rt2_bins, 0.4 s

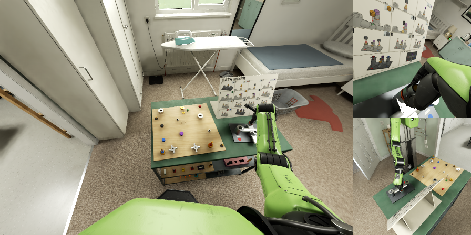R 624 -461 96, 0 0 -100, 69 -72 0, 14, tips 15 28 124, 15 68 125, 6 45 63, -10 43 56. Base. Camera 124 6 734, 60 5 -80, 9 -100 0

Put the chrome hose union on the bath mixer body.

0 128 128 128 128 128 128 212 116 122 130 138 133 130 128 128 130 128 127 130 128 128 128
